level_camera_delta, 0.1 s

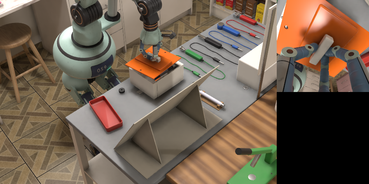R -9 1056 1374, 0 100 -1, -65 0 -76, 11, tips 0 -19 146, 6 9 142, -6 9 142. Base. Camera 1218, -4 67 74, 100 7 0

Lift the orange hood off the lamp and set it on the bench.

R486499473500473500489t500524487i484485486m515486487 B500500500
